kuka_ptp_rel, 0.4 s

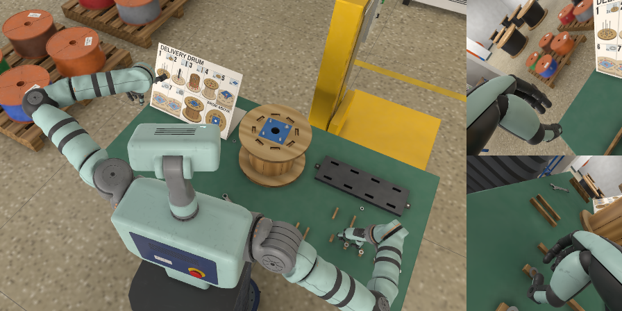R joints -13 62 2 89 -106 93 58, 270 -459 22, 0 1 -100, 18 98 1, 10, tips 14 23 91, 14 56 92, 5 36 63. L joints 100 93 -86 125 122 -128 161, 398 375 348, 0 0 -100, -41 -91 0, 27, tips 13 -20 104, 18 -59 105, 3 -59 105. Torso joints 346. Base. Camera -332 -259 1289, 54 21 -82, 34 -94 -1

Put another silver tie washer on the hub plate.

R: PTP_REL {A1 0.91, A2 -1.37, A3 -1.62, A4 -2.15, A5 -0.21, A6 -1.02, A7 -1.48}
R: GRIP(10.6)
L: GRIP(26.6)
